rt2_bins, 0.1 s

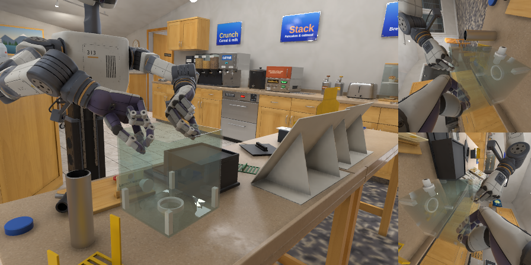R 807 -232 1020, 76 8 -65, -10 100 0, 0, tips 17 39 124, 28 51 125, 5 51 124, -10 43 56, -22 42 51. L 790 -67 1018, 76 7 -64, -10 100 0, 0, tips 14 -42 124, 21 -54 125, 4 -54 125, -10 -43 56, -22 -41 51. Camera 1266 -517 1174, -70 68 -23, 69 72 4

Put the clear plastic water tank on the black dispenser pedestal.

0 128 128 136 128 128 128 254 128 128 128 128 128 128 128 128 128 128 128 128 128 128 128 128 128 136 128 128 128 255 128 128 128 128 128 128 128 128 128 128 128 128 128 128 128
